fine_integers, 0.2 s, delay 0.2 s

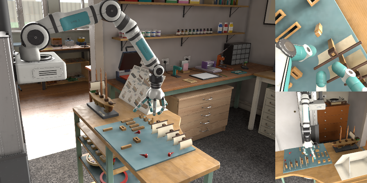R 661 -47 137, -1 1 -100, 9 -100 -1, 36, tips 0 -26 146, 113 -37 129, 15 21 146, -15 21 146, -113 -36 129. Base. Camera -27 -1207 703, 42 85 -31, 90 -44 2
66065,-4679,13722,-31287,-1411,130,3642,0,-2617,14606,11294,-3686,12876,1540,2132,14622,-1524,2126,14639,-11265,-3647,12908,0,0,0

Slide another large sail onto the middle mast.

67611,-7878,11055,-31335,-1424,37,3711,0,-2683,14599,11257,-3671,12906,1577,2109,14630,-1606,2108,14620,-11273,-3642,12900,1,1,0
